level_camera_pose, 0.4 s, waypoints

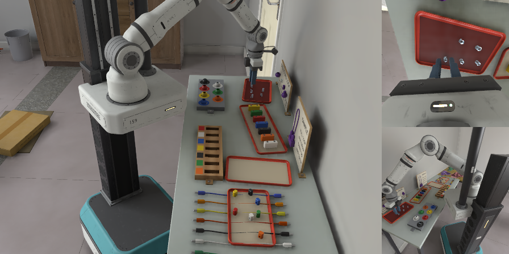R 288 804 1590, 0 100 -1, 12 -1 -99, 21. Base. Camera 846, 0 56 83, 100 0 0
R572701647500600499512499401021 B500500500

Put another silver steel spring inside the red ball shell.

R572704647500600499512499401021
